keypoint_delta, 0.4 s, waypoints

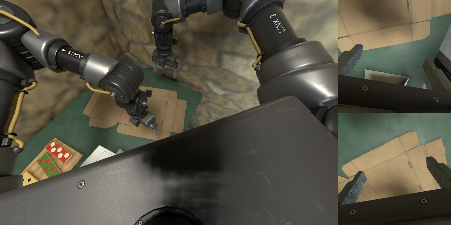R -22 482 485, 0 100 0, 92 0 -40, 110. L -112 505 185, 0 100 0, 82 0 -57, 110. Base. Head -19 65. Camera 676, 0 90 43, 100 0 0

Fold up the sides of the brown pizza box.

R494531510517500485484500516 L498526488486500518513499482
